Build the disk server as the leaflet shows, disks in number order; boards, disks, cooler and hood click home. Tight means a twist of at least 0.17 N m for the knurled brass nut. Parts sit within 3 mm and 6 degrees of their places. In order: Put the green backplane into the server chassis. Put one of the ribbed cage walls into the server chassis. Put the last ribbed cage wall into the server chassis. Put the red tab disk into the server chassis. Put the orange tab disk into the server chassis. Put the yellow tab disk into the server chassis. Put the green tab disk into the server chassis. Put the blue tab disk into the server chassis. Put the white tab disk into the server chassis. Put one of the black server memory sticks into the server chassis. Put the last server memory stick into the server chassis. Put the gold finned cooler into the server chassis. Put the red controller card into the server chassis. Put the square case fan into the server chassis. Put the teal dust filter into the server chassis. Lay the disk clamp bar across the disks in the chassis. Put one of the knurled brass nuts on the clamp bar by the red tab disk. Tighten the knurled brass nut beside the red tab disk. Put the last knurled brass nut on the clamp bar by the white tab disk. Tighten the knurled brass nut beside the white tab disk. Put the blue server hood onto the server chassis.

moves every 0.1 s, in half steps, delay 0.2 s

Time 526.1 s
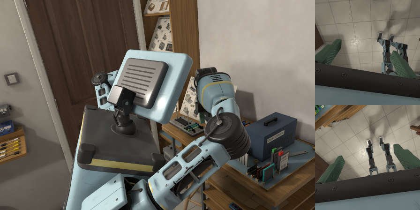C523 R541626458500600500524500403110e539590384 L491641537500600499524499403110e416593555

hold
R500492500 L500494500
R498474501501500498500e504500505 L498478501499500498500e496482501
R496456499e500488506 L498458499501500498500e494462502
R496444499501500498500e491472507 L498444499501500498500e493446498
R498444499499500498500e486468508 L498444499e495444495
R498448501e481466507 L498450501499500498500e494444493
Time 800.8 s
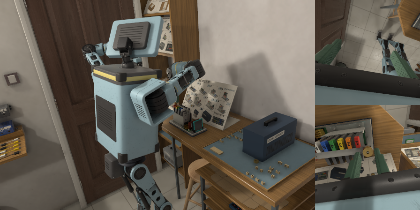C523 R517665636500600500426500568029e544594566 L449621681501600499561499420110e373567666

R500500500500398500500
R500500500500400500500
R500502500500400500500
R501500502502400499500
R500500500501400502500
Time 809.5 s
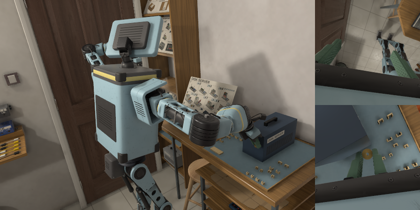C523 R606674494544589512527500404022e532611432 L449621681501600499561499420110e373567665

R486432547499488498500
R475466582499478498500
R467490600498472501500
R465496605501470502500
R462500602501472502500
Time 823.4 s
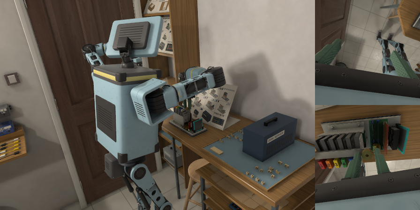C523 R534668607500600500577500437030e565598538 L449621681501600499561499420110e373567666

R500500500500394500500
R500500500500400500500
R501500502500438500500
R500500500500478500500
hold
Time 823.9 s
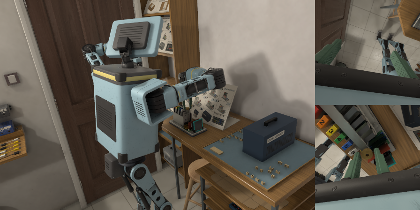C523 R534668607500600500599500516030e565599538 L449621681500600499561499420110e373567666

R500500500500500500492
hold
hold
R500500500500500500492
hold
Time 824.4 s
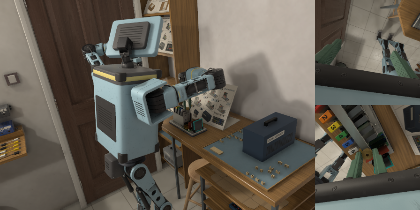C523 R534668607500600500598500520023e565600538 L449621681501600499561499420110e373567665

R500500500500500500492
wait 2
R500500500500546500500e498490501
R500500500500592500500
R500500500500606500500
R500500500500606500500
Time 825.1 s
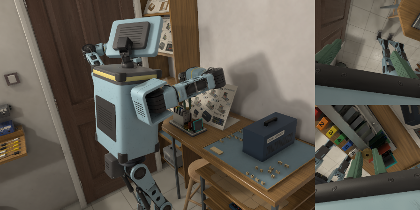C523 R534668607500600500599500486023e565598538 L449621681501600499561499420110e373567665

R502500499500606500500
R502500499500608500500e499488502
R502500499500608500500
R502500499500608500500
R502500499500608500500
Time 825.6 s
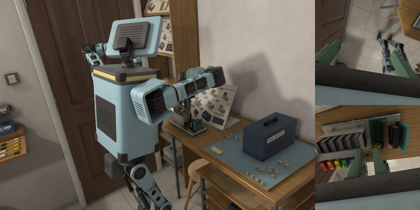C523 R534668607500600500550500413023e565597538 L449621681501600499561499420110e373567665

R502500499498606501500
R502500499498606501500e497486503
R502500499499608498500
R501500498499608498500
R501500498500608500500
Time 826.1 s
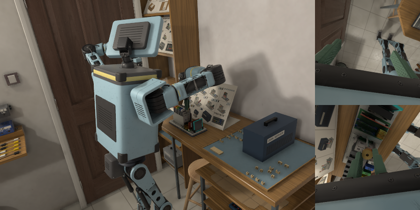C523 R534668607500600500453500412023e564595538 L449621681501600499561499420110e373567666

R501500498500608500500
R501500498498608501500e495486504
R501500498498606501500
R501500498498606501500
R501500498500608500500
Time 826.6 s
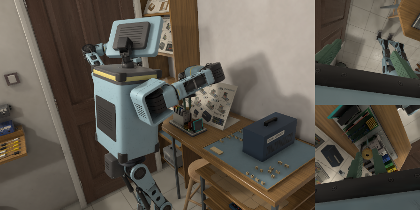C523 R534668607500600500400500494023e564592539 L449621681501600499561499420110e373567666

R499500498500608500500e495484504
R499500498498606501500
R499500498498606501500
R499500498500608500500
R499500498500608500500e493480504
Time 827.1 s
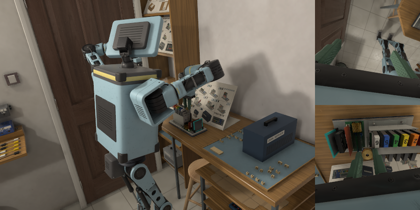C523 R534668607500600500450500587023e562588540 L449621681501600499561499420110e373567665

R499500498498608501500
R499500498498606501500
R499500498500606500500
R499500498500600500500
R499500498498562501500
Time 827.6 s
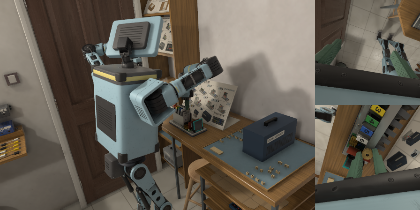C523 R534668607500600501538499592023e561585540 L449621681500600499561499420110e373567665

R499500498498522501500
hold
hold
R499500498500500500510
R499500498500500500507
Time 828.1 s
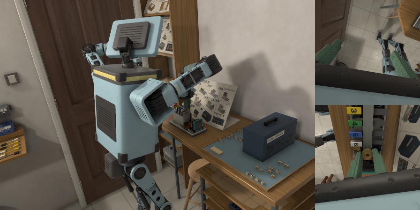C523 R534668607500600500570499571023e560583541 L449621681500600499561499420110e373567666

hold
hold
R501500502500492500500
R501500502500454500500
R500500500500414500500
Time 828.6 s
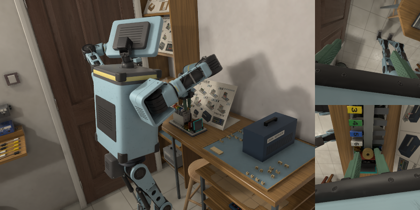C523 R534668607500600500569499573030e560583541 L449621681501600499561499420110e373567665

R500500500500396500500e505512496
R500500500500394500500
R501498502500392500500
R500500500500392500500
R500500500500394500500
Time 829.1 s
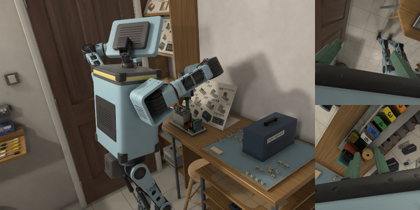C523 R534668607500600500494500600030e561586540 L449621681501600499561499420110e373567665

R500500500500394500500
R500500500500392500500e503508497
R500500500500392500500
R500502500500394500500
R500502500500394500500
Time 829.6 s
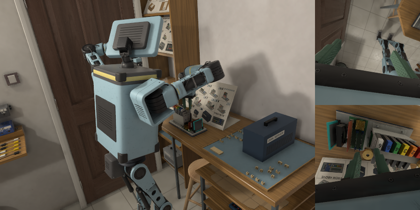C523 R534668607500600500412500547030e563590539 L449621681501600499561499420110e373567665

R500500500500392500500
R500500500500392500500e501506498
R500500500501392502500
R500498500500394500500
R500500500500394500500
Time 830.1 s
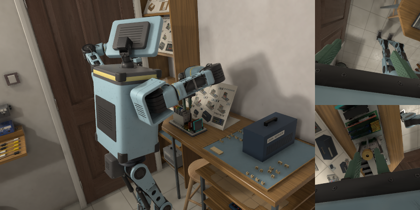C523 R534668607500600500419500441030e564594539 L449621681501600500561499420110e373567665

R500500500500392500500e502506499
R500500500500392500500
R500500500500394500500
R500500500500394500500
R500500500500392500500e502504499
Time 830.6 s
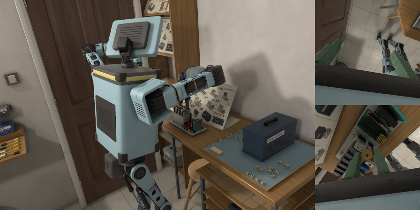C523 R534668607500600500497500400030e564596538 L449621681500600499561499420110e373567665

R500500500500392500500
R500500500500392500500
R500500500500394500500
R500502500500394500500e500504500
R500500500500392500500
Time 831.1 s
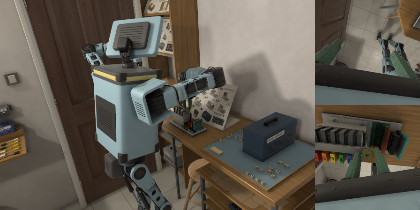C523 R534668607500600500584500445030e565598538 L449621681501600499561499420110e373567666

R501498502500400500500
R500500500500438500500
R500500500500478500500
hold
R500500500500500500492
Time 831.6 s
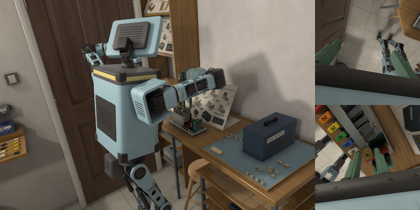C523 R534668607500600500598500520030e565599538 L449621681501600499561499420110e373567666

hold
hold
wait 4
R500500500500500500492
hold
R500500500500500500492
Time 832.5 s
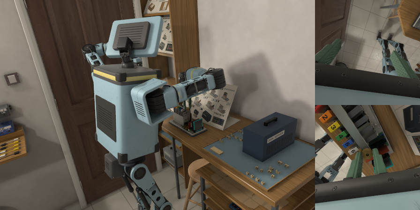C523 R534668607500600500598500520023e565599538 L449621681501600499561499420110e373567666

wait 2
R500500500500546500500
R500500500500590500500e499490502
R500500500500606500500
R500500500500608500500
R502500499500608500500
R502500499500606500500e497490503
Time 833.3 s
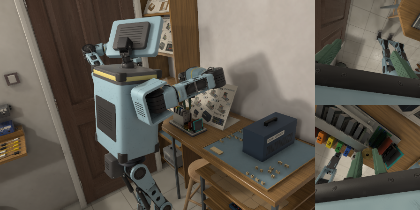C523 R534668607500600500595500467023e565598538 L449621681500600499561499420110e373567666

R502500499498606501500
R502500499498608501500
R502500499500608500500
R502500499499608498500e496488501
R502500499499608498500
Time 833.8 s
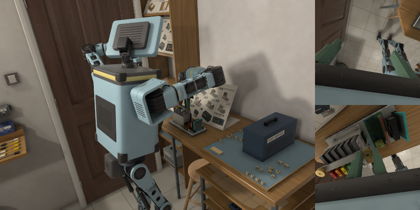C523 R534668607500600500512500401023e565596538 L449621681501600499561499420110e373567666

R502500499500608500500
R501500498500608500500
R501500498500606500500e499486502
R501500498498606501500
R501500498498608501500
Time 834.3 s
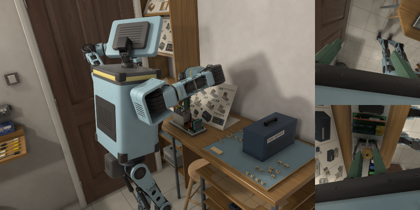C523 R534668607500600501422501438023e564594539 L449621682500600499561499420110e373567665

R501500498498608501500
R501500498500606500500e494484502
R501500498500606500500
R501500498498608501500
R499500498498608501500
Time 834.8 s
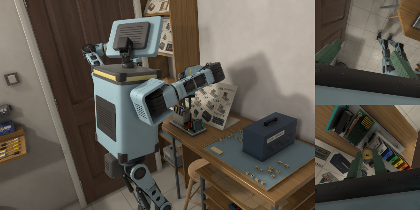C523 R534668607500600501406500533023e563590539 L449621681501600499561499420110e373567665

R499500498498608501500
R499500498500608500500e493482504
R499500498500606500500
R499500498498606501500
R499500498498608501500
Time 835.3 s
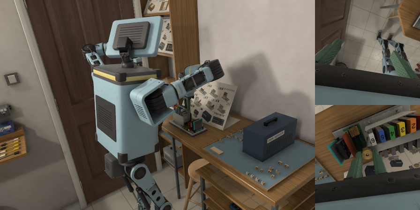C523 R534668607500600501479499598023e562587540 L449621681501600499561499420110e373567665

R499500498498608501500e491480507
R499500498498600501500
R499500498498562501500
hold
hold
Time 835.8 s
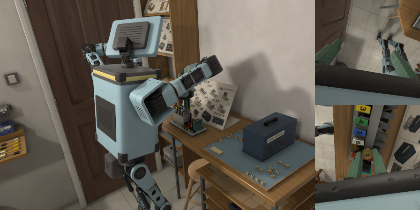C523 R534668607500600501567499574023e560583541 L449621681500600499561499420110e373567665

R499500498500500500500
hold
hold
R499500498500500500510
R499500498500500500507
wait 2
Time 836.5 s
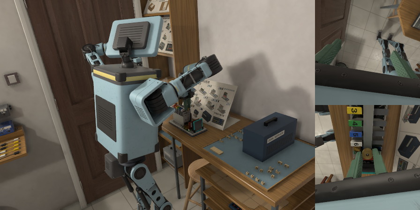C523 R534668607500600500570500572031e560583541 L449621681501600499561499420110e373567665

R501500502500492500500
R501500502500456500500
R500500500500416500500
R500500500500396500500
R500500500500392500500
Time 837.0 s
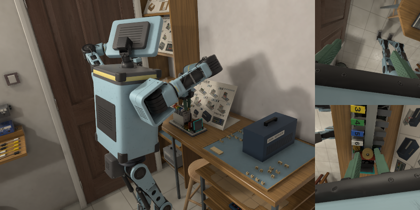C523 R534668607500600500552500586030e561585540 L449621681501600499561499420110e373567665

R500500500500392500500
R500500500500394500500e504508499
R500500500500394500500
R500500500500394500500
R500500500502392499500
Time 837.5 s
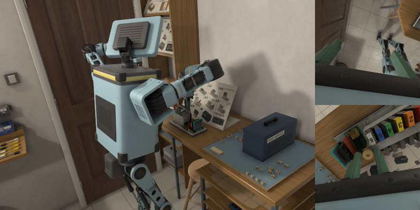C523 R534668607500600500455500589030e563589540 L449621681500600499561499420110e373567666

R500500500502392499500
R500500500500394500500
R500500500500394500500e502506499
R500500500500394500500
R500500500500392500500
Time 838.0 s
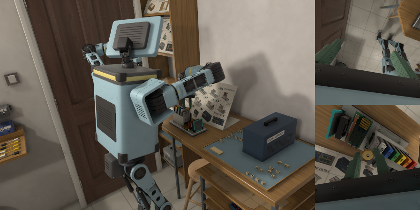C523 R534668607500600500402500519030e564592539 L449621681501600499561499420110e373567666

R500500500500392500500
R500500500500394500500
R500500500500394500500e500504500
R500500500500392500500
R501500502500392500500
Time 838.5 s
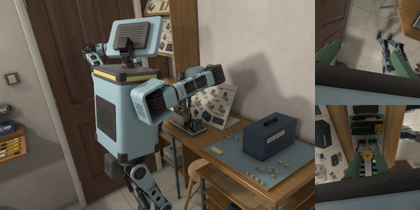C523 R534668607500600500440500420030e564595538 L449621681500600499561499420110e373567666

R500502500500394500500
R500500500500394500500
R500500500500392500500e500502500
R500500500500392500500
R500500500500394500500
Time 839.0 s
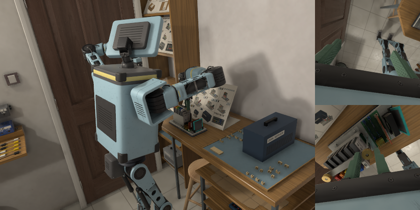C523 R534668607500600500527500404030e565597538 L449621681501600499561499420110e373567666

R500500500500394500500
R500500500500392500500
R500500500500392500500e500502500
R500500500500400500500
R500500500500438500500
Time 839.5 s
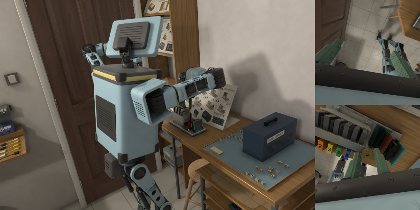C523 R534668607500600500596500472030e565599538 L449621681500600499561499420110e373567666

R500500500
hold
R500500500500500500492
hold
R500500500500500500492
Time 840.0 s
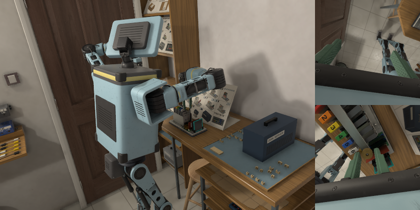C523 R534668607500600500598500519030e565599538 L449621681500600499561499420110e373567665

hold
R500500500500500500492
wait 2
R500500500500546500500
R500500500500590500500
R500500500500606500500e499490502
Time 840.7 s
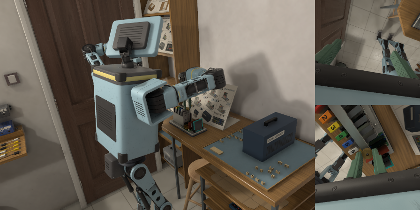C523 R534668607500600500598500520023e565599538 L449621681501600499561499420110e373567665

R500500500500606500500
R502500499500606500500
R502500499500608500500
R502500499498608501500e497490503
R502500499498608501500
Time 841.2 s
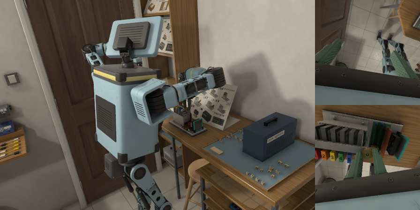C523 R534668607500600501567500425023e565598538 L449621681501600499561499420110e373567666

R502500499500608500500
R502500499499606498500
R502500499499606498500e497488503
R502500499500608500500
R501500498500608500500
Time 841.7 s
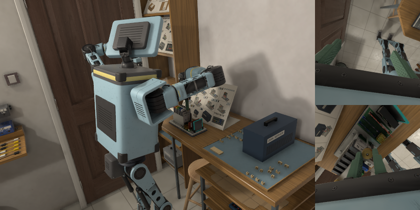C523 R534668607500600500472500404023e564595539 L449621681501600499561499420110e373567666

R501500498500608500500
R501500498498608501500e497486503
R501500498498606501500
R501500498500606500500
R501500498500608500500
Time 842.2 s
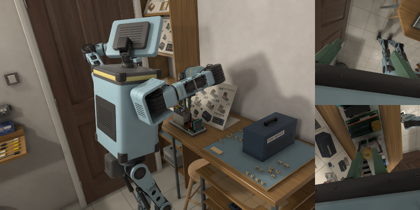C523 R534668607500600500404500474023e564593539 L449621681500600499561499420110e373567666

R501500498498608501500e495484504
R501500498498608501500
R499500498498608501500
R499500498498606501500
R499500498498606501500
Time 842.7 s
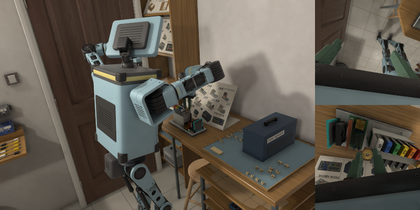C523 R534668607500600501420500560023e563590539 L449621681501600499561499420110e373567665

R499500498498608501500e493482504
R499500498498608501500
R499500498498606499500
R499500498498606499500
R499500498500600500500
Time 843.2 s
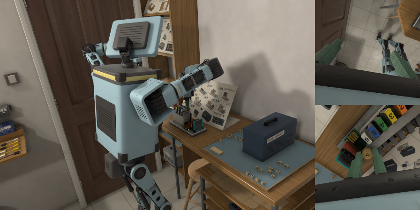C523 R534668607500600501509499600022e562587540 L449621681501600499561499420110e373567665

R499500498500562500500
R499500498500522500500
hold
hold
R499500498500498500510
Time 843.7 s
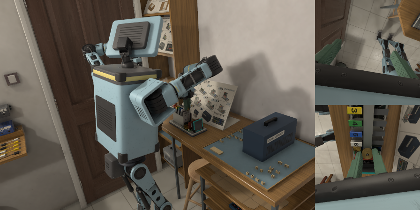C523 R534668607500600501570499571022e561584541 L449621681500600499561499420110e373567665

R499500498500498500507
hold
R500498500500500500500
R501500502500492500500
R501500502500454500500
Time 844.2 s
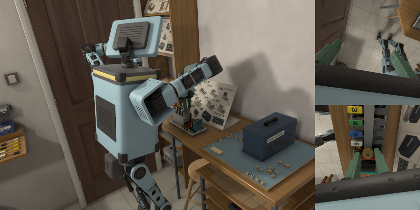C523 R534668606500600500570500572029e561584540 L449621681501600499561499420110e373567665

R500500500500414500500
R500500500500398500500e506510498
R500500500500394500500
R500500500500392500500
R500498500500392500500
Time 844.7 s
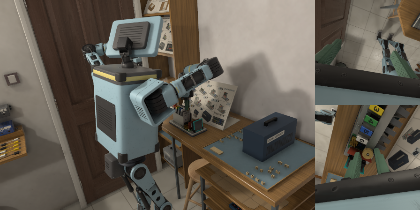C523 R534668607500600500524500597029e562586540 L449621681501600500561499420110e373567666

R500500500500392500500
R500500500502394499500e503510497
R500500500502394499500
R500500500500392500500
R500502500500392500500
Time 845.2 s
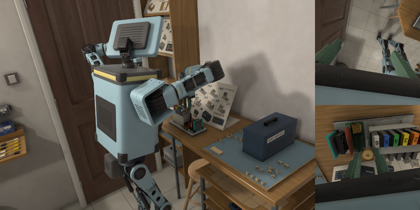C523 R534668607500600501423500564029e563590539 L449621681501600499560499420110e373567666

R501500502500392500500e501508498
R500500500500394500500
R500500500500394500500
R500502500500392500500
R501500502500392500500
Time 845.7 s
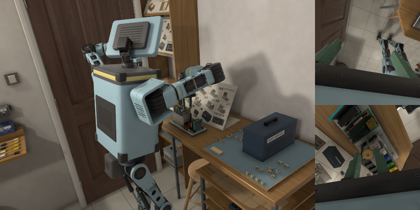C523 R534668607500600500405500468029e564594539 L449621681501600500561499420110e373567665

R500500500500394500500e502504499
R500500500500394500500
R500498500500392500500
R500500500500392500500
R502500499500392500500e501504498
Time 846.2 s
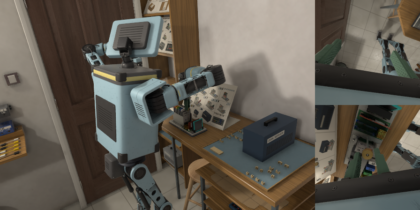C523 R534668607500600500477500403029e565596538 L449621681500600499561499420110e373567666

R500500500500394500500
R500500500500394500500
R500502500500392500500
R500500500500392500500
R500500500500392500500e500500500
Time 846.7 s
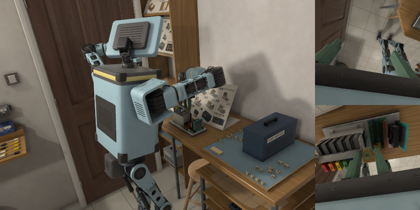C523 R534668607500600500571500429029e565599538 L449621681501600499561499420110e373567666

R500500500500392500500
R500500500500400500500
R500500500500438500500
hold
hold
